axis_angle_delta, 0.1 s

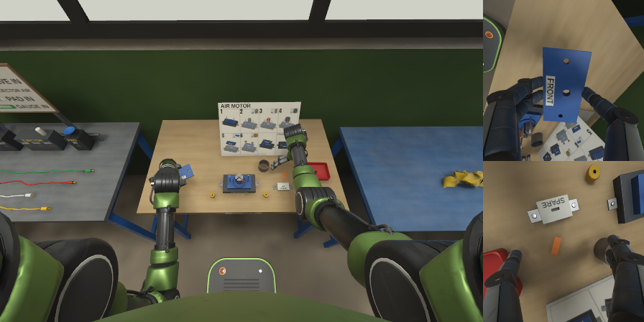R 584 -234 64, -16 26 -95, 19 95 23, 126, tips 0 -75 146, 12 73 147, -12 73 146. L 499 281 172, 32 5 -95, 85 42 31, 53, tips 0 35 145, 12 -35 146, -12 -35 146. Base. Head 0 58. Camera 103 0 927, 53 0 -85, 0 -100 0

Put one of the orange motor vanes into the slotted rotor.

right position: -0.1 0.0 0.0; rotation: -0.54 -0.24 -0.81 1.9; gripper: 12.0; thumb: 0.0 0.9 0.0; index: 0.0 -0.8 0.0; middle: 0.0 -0.9 0.0
left position: 0.0 0.0 0.1; gripper: 3.9; thumb: 0.0 -2.0 -0.5; index: 0.0 1.9 -0.4; middle: 0.0 1.8 -0.3
base: 0.0 0.0 0.0
